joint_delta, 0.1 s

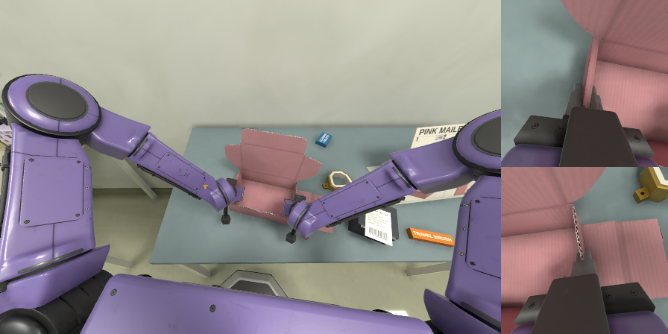R joints 123 17 34 134 -119 -68 155, 428 -122 21, 60 -4 -80, -7 -100 0, 2. L joints 125 21 34 130 -121 -54 135, 455 110 28, 56 -7 -83, -13 -99 -1, 14. Torso joints 685. Base. Camera 122 11 615, 61 7 -79, 12 -99 0

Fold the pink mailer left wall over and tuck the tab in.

R494502498493497513491498 L481493502490489491518498 T499 B500500500
